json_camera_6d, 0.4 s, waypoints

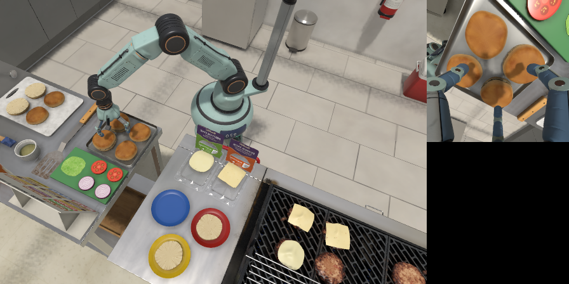R -445 -70 1241, -5 54 84, -95 -28 12, 113, tips 0 -65 147, 56 32 146, -56 32 146. Base. Camera 1121, 5 -54 -84
{"arm": {"position": [-0.445, -0.070, 1.241], "rotation": [-0.303, 0.796, -0.524, -0.952, -0.283, 0.120], "gripper": 0.113, "thumb": [0.000, -0.065, 0.147], "index": [0.056, 0.032, 0.146], "middle": [-0.056, 0.032, 0.146]}, "base": [0.000, 0.000, 0.000]}

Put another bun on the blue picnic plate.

{"arm": {"position": [-0.498, -0.056, 1.229], "rotation": [-0.615, 0.646, -0.452, -0.787, -0.543, 0.294], "gripper": 0.113, "thumb": [0.000, -0.065, 0.147], "index": [0.056, 0.032, 0.146], "middle": [-0.056, 0.033, 0.146]}, "base": [0.000, 0.000, 0.000]}
